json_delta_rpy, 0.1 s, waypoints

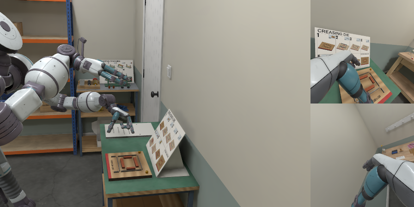R 702 -212 1434, 83 35 -43, 40 -92 2, 119, tips 21 -14 152, 30 130 154, 6 130 155. L 656 189 1010, 0 -73 -68, -100 1 -1, 86, tips 22 14 152, 21 -130 153, 8 -54 93. Base. Camera 887 -1532 1729, -2 95 -30, 100 3 3

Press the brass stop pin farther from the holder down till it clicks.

{"right": {"position": {"x": 0.4, "y": -0.3, "z": 0.4}, "rotation": {"roll": -0.1, "pitch": 0.1, "yaw": -0.1}, "thumb": {"thumb_x": -0.1, "thumb_y": 0.0, "thumb_z": 0.0}}, "left": {"position": {"x": 0.2, "y": 0.4, "z": -1.8}, "rotation": {"roll": 0.3, "pitch": 0.4, "yaw": -0.5}, "thumb": {"thumb_x": 0.1, "thumb_y": 0.0, "thumb_z": 0.0}, "index": {"index_x": -0.1, "index_y": 0.0, "index_z": 0.0}, "middle": {"middle_x": 0.0, "middle_y": 0.0, "middle_z": 0.1}}, "base": {"forward": 0.0, "left": -0.2, "turn_left": 0.0}}
